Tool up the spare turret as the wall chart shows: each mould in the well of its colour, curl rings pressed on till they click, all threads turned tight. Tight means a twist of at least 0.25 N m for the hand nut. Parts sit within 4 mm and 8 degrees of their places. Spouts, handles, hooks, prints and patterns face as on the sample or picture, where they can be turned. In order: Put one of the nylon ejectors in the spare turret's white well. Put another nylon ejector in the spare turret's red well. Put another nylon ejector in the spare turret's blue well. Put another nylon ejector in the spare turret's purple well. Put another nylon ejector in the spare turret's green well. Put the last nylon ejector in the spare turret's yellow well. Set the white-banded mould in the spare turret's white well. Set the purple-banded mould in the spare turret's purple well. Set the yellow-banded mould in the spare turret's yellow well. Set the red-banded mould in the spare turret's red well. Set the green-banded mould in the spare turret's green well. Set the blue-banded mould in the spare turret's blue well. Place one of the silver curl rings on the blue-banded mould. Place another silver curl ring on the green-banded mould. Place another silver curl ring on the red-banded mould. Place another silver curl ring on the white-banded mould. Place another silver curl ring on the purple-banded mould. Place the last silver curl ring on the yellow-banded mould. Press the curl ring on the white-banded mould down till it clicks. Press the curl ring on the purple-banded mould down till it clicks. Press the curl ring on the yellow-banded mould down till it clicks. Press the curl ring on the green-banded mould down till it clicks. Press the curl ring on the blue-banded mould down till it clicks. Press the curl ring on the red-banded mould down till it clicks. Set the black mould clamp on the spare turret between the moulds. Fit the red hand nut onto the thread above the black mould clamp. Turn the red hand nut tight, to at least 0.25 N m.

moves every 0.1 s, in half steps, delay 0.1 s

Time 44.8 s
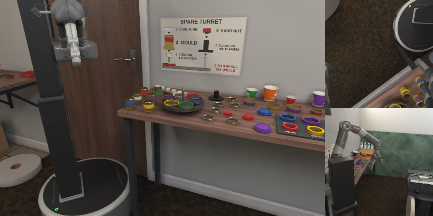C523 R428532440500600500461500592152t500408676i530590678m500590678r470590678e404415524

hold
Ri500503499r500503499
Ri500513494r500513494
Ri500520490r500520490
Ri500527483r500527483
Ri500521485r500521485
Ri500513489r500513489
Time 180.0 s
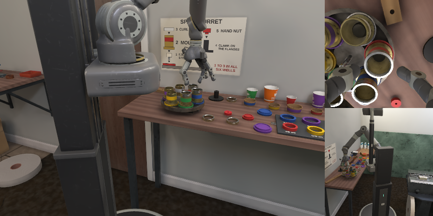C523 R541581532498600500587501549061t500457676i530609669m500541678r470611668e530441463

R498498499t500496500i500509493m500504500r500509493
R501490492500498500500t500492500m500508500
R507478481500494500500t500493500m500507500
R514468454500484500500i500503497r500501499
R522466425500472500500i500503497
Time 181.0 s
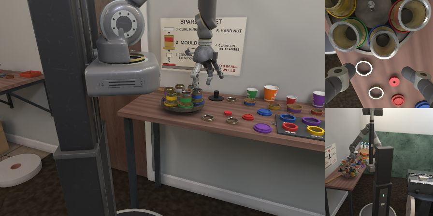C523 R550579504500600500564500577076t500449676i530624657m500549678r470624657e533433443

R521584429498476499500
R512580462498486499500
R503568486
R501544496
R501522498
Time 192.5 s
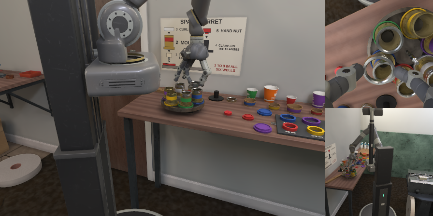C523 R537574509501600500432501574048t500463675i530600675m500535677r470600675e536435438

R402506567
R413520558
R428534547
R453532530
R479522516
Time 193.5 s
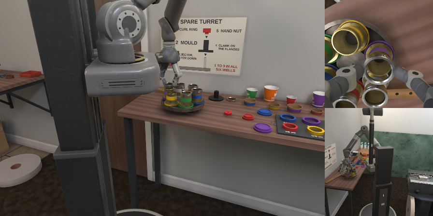C523 R509581528500600500433500575048t500463675i530600675m500535677r470600675e531441462

R499510502498500499500
R499514502
R500516500
R500512500
R500506500
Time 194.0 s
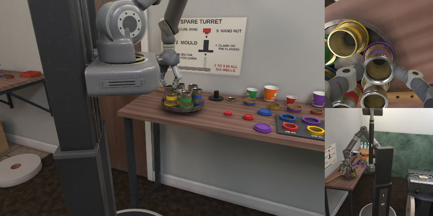C523 R509585528500600499433501574048t500463675i530600675m500535677r470600675e531443465

R500502500
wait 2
Rt500509498m500486497
R500498500t500499500m500499500
R500496500t500498500m500501500
R501492498t500498500m500502500
R501482498t500497500m500503500
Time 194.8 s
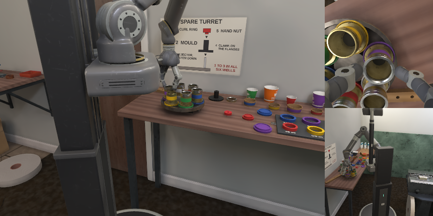C523 R509585528500600499433501574052t500461676i530600675m500537678r470600675e531443465

R500474500t500496500i500507496m500504500r500507496
R500482500t500496500i500514491m500504500r500514491
R500494500i500519487r500519487
hold
Ri500511491r500511491
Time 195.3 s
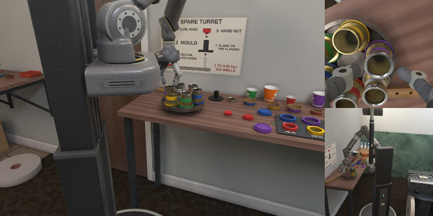C523 R509581528500600499433501574061t500457675i530615665m500541678r470615665e530441462

R502498501t500495500i500507494m500504500r500507494
R508488503t500492500m500508500
R521478505500502500500
R554476511500504500500
R584482519500506500500i500501499e531514477
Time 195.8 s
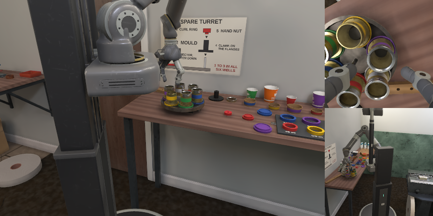C523 R513577529501600499434501575074t500451675i530624658m500548678r470624658e530440461

R610492526500508500500
R625498530500508500500
R628500528500508500500
R629500527500508500500
R630502527501508498500
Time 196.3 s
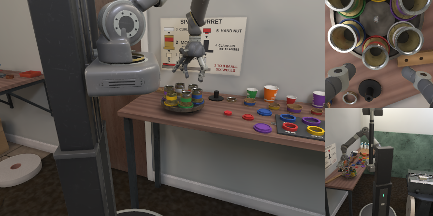C523 R545576536500600499440501580076t500449675i530625657m500549678r470624657e540447457

R630510529501508498500e538556507
R628530528503508499500
R629554527503508499500
R622572528501508498500
R611582527501506496500
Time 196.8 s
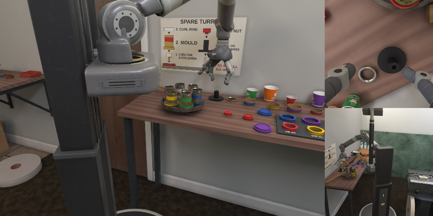C523 R580584543499600499446500584076t500449675i530625657m500549678r470624657e551465461

R586582522501504496500
R559576514
R529554508501502496500
R509528505
R501508503
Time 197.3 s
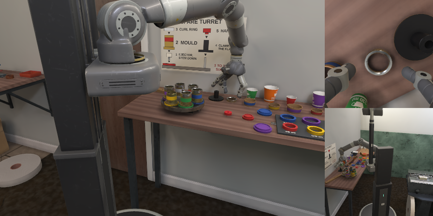C523 R598603548499600499449500586076t500449675i530625657m500549678r470624657e554490471

hold
R498500499
hold
R500500500t500504500m500497500
R498506499t500505500m500495500
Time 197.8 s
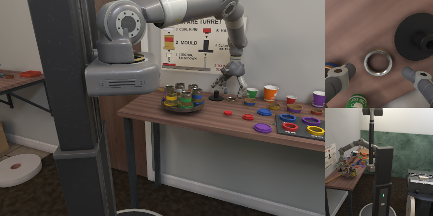C523 R598604548500600500449500586076t500449675i530625657m500549678r470624657e554490471

R499516497t500505500
R499524497t500505500m500495500
R498526499t500505500m500495500
R498522499t500505500m500495500
R500516500t500505500m500495500
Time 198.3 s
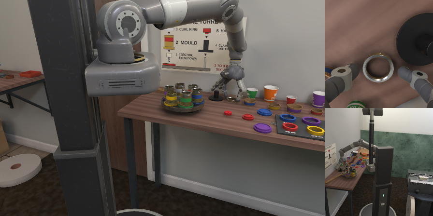C523 R597609547500600500449500586062t500456676i530625657m500542678r470624657e554493471

R500508500t500505500m500495500
Rt500505500m500495500
Rt500505500m500495500
Rt500505500
R501502498500500500500t500502500
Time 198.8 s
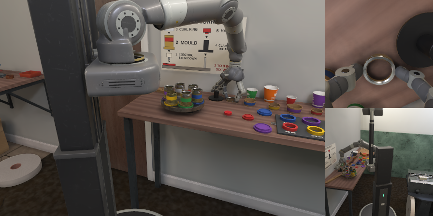C523 R597610547500600500449500586052t500462676i530625657m500537678r470624657e555494471

Rt500508498i500495505m500485497r500495504
Rt500514496i500493506m500475493r500493506
Rt500516496i500493506m500473492r500492506
Ri500504497r500506495
Rt500516496i500504497r500508493
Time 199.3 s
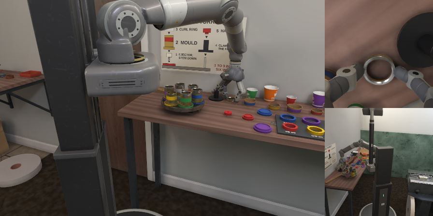C523 R598610547500600500449500586048t500464675i530616665m500535677r470617663e555494471

hold
Ri500504497r500503497
hold
hold
Ri500504496
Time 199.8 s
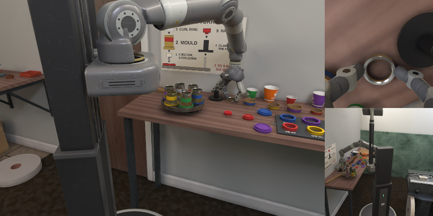C523 R598610547500600500449500586048t500464675i530623659m500535677r470626656e555494471

hold
hold
hold
R500494500
R496482499
R486456493500506500500e503458480
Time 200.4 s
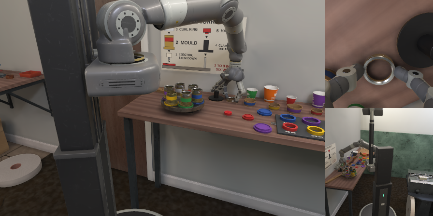C523 R597610547500600500449500586048t500464675i530626656m500535678r470626655e555494471

R469430485500512500500e503430469
R445418474500520500500
R423416466500526500500
R405412458499534502500
R392410451499538502500
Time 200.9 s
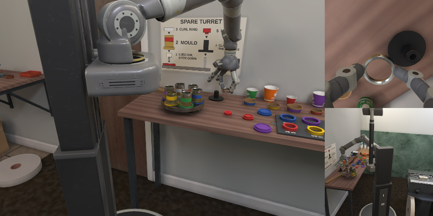C523 R586592542501600500462500592048t500464675i530626656m500535678r470626655e553473463

R387422447499540502500
R387442447499540502500e453408460
R387466449499540504500
R387486449499540504500
R386498451499540504500
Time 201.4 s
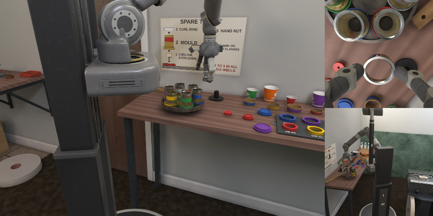C523 R556574528501600501498499600048t500464675i530626656m500535678r470626655e540444451

R388500452499540502500
R390502450499540502500
R390506450499540502500
R401518456499536502500
R417532464499530502500
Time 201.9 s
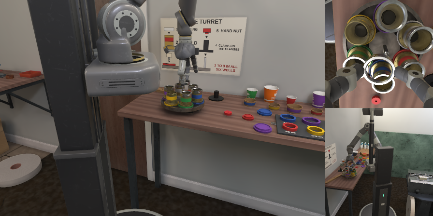C523 R525575515501600501536499593048t500464675i530626656m500535678r470626655e524429451

R445534476499520502500e488504521
R473524486499510502500e501508515
R489512494
hold
R500500500
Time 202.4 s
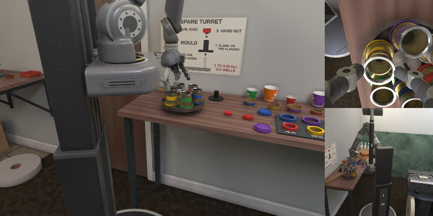C523 R512581509501600500551499586048t500464675i530626656m500535678r470626655e519429456

hold
hold
R499504502499500502500
R501508504
R501512503
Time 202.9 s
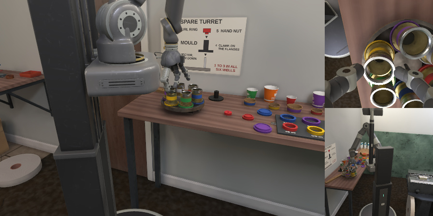C523 R512582509500600500551500586048t500464675i530626656m500535678r470626655e520429456

R500514500498500499500
R498512499
R500508500
hold
hold
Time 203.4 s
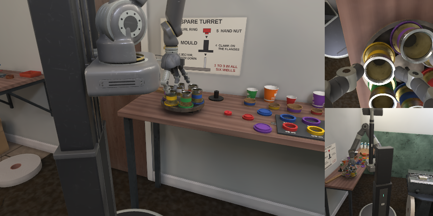C523 R512585510500600499551501586048t500464675i530626656m500535677r470626655e521431459

R500500500t500510498m500484496
R500498500t500502500m500497500
R500496500t500499500m500501500
R500492500t500498500m500502500
R500482500t500496500m500503500
R500470500t500495500m500504500
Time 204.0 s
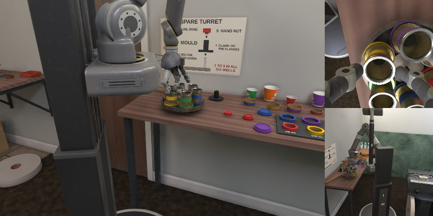C523 R512584510500600499551501586052t500462676i530626656m500537678r470626655e520431459

R500464500t500495500i500499501r500499501
R501464498
R500478500
R500492500m500501500
hold
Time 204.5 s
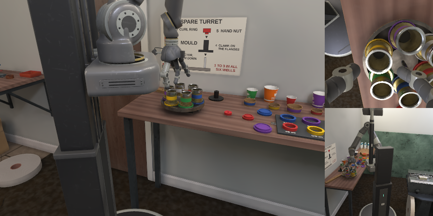C523 R512576510500600499551501586061t500457676i530625656m500541678r470625656e517426453

hold
Rt500499500m500501500
Rt500492502i500495504m500508502r500495504
Rt500476505i500484512m500522504r500484512
Rt500462503i500474518m500538502r500473518
Rt500460498i500472517m500537498r500472517
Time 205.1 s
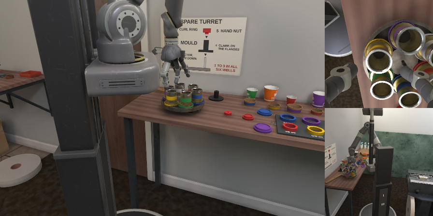C523 R512576510500600499551501586079t500448678i530619661m500551681r470619661e518426452

Rt500473496m500522497
Rt500486496m500513497r500490505
Rt500493497
hold
Rt500502499i500495500m500496500r500495500
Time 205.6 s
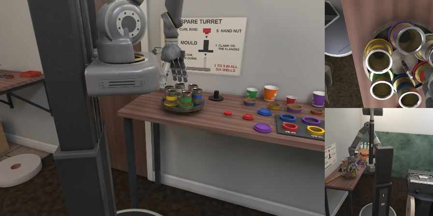C523 R512576510500600499551501586152t500410677i530592678m500590678r470591678e518426452

R499500502500502500500t500511500i500487500m500488500r500487500
R500500506499504502500t500512500
R503500516497506503500t500510499i500490499m500490499r500490499
R506500525495510502500t500508499i500489499m500490499r500489499
R504500536492516504500t500506500i500488500m500489500r500489500
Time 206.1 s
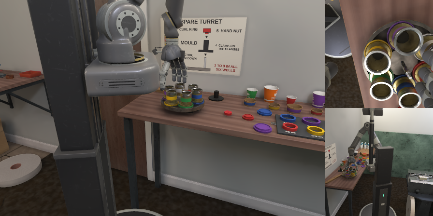C523 R512576511499600498553502585133t500420676i530577678m500577678r470577678e519428453

R504500542492518506500t500506500i500488500m500488500r500488500
R505502544493518508500t500507500i500487500m500488500r500487500
R508502543493518508500t500508500i500488500m500488500r500488500
R508500543492520506500t500509500i500489500m500488500r500489500
R506500543494520506500t500509500i500495500m500495500r500495500
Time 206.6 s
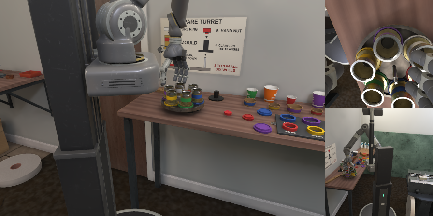C523 R513576522492599491566512574105t500430676i530558678m500559678r470558678e524435461

R506502538495516507500t500510500i500496500m500495500r500496500
R506502530496512505500t500511500
R504500518497508503500t500502500i500498500m500498500r500498500
R499500508t500511500i500492500m500492500r500492500
R499500502t500503500i500499500m500499500r500499500
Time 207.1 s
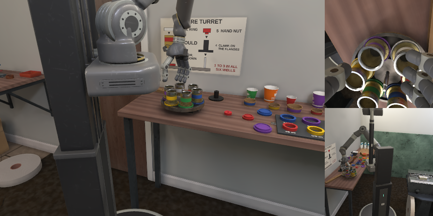C523 R515577531485598487575520563085t500442676i530551678m500551678r470551678e527441467

Rt500504499m500501500
hold
Rt500501500
R500500500
R500508500
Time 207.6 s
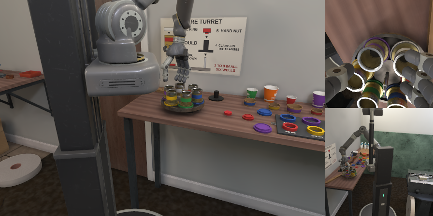C523 R515577532485598487575520563079t500447676i530550678m500550678r470550678e527442468

R500516500
R500520500
R500524500
R500526500
R499532497i500503501e516524510
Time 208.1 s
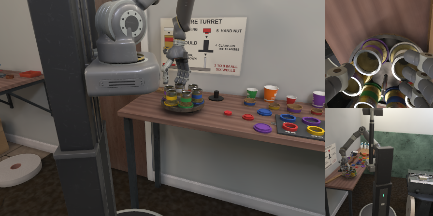C523 R515580532486598488575518563079t500447676i530548677m500550678r470548677e528443469

R497534497r500504502e518526509
R496532494495500507500i500507503r500506503e516526510
R494522494i500509503r500509503e514522509
R494510494i500511503r500510503e513516505
R497490497i500511503r500510503e511506498
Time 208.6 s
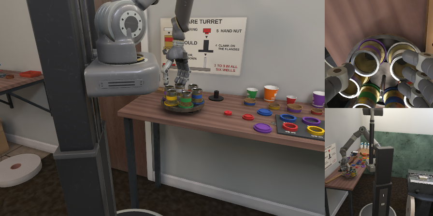C523 R515581532488599490576515563079t500447676i530546677m500550678r470547677e528443469

R499474497i500510502r500509502e506496489
R500476500i500503500r500503500e503496491
Ri500497499r500497499e503500497
Ri500495499r500495499
R500500500
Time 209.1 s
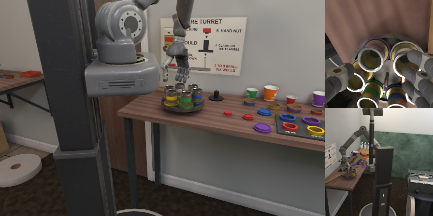C523 R514576532485598488575519563079t500447676i530554679m500550678r470553679e528442467

R501500498
R501508498
R501516498
R500522500
R498524499
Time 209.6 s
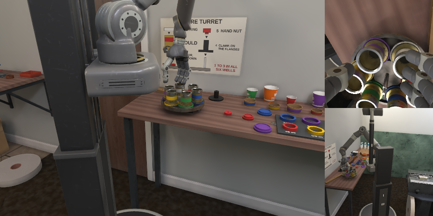C523 R515579532485598487575520563079t500447676i530551678m500550678r470551678e529443468

R498530499
R497542497
R496544494r500504501
Ri500506502r500506503
R492528493i500508503r500508504
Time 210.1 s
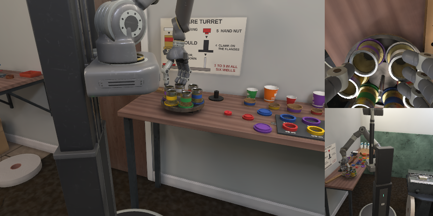C523 R516581532489599492576514563079t500447676i530545676m500550678r470545675e528443469

R492514493i500509503r500510504
R494490494i500510503r500510504
R497472497r500509503
R501474498i500503501r500504501
Ri500497499r500497499
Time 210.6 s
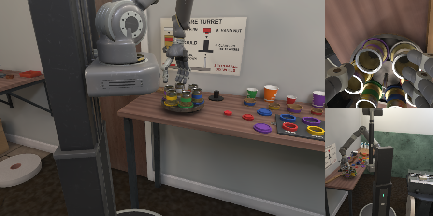C523 R515577532486598488575518563079t500447676i530555679m500550678r470555680e527442468

R498498499i500496499r500496498
hold
Rr500499499
R500508500i500499500
R499518502
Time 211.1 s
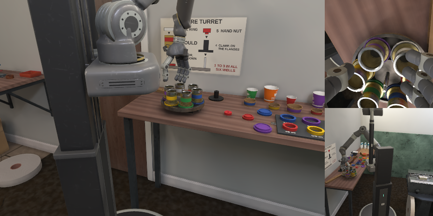C523 R515577531485598487575520563079t500447676i530551678m500550678r470551678e528442467

R499524502
R500526500
R499534497
R497550497e517532519
R496552494i500504502r500504502e521536518
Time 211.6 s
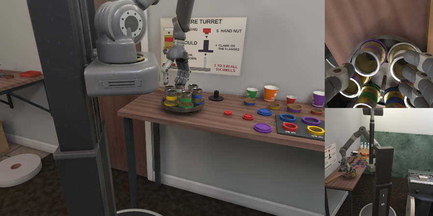C523 R515581533487599490576516563079t500447676i530546676m500550678r470546676e528443469

Ri500507503r500507504
R491534490i500510504r500510505
R491516490i500512504r500512505
R493492491i500512504r500512505
R498472495i500511503r500511504
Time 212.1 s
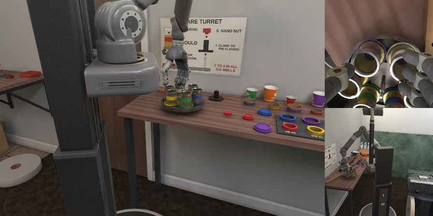C523 R515580532489599491576515563079t500447676i530549678m500550678r470548678e527442469

R502474501i500506501
R501486498i500497499r500498499
Ri500494499r500494498
Ri500495499
R496500499r500497499
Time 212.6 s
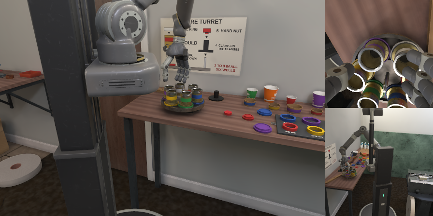C523 R514576532485598488575520563079t500447676i530552679m500550678r470552679e528442467

R483500488r500499499
R467500473
R448502456
R436506447
R449510458
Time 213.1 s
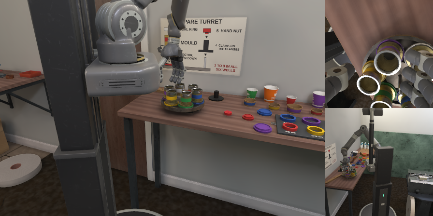C523 R506577525485598488575520563079t500447676i530551678m500550678r470550678e525438465

R470514477
R489520490
R497524497
R501526498
R499536497e517526517
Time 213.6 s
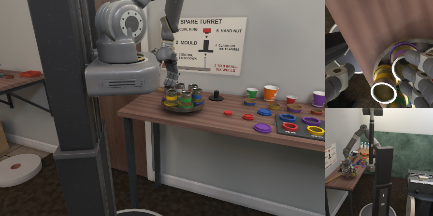C523 R500580520486598489575518563079t500447676i530549677m500550678r470549677e522436466

R498536495i500503501r500503502e521530518
R496534494i500505502r500506503
R496524494i500507503r500507503
R494512492i500508503r500509504
R496492494i500508503r500509503
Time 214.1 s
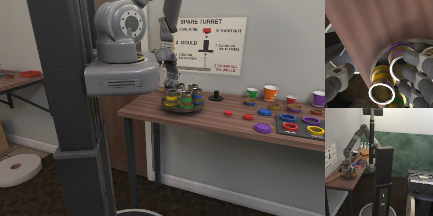C523 R500581521489599491576514564080t500447676i530547677m500550678r470547677e521436466

R499474496i500507502r500508503
R503476499i500502500r500504501
Ri500498499r500498499
Ri500497499r500496498
R499500502r500496498
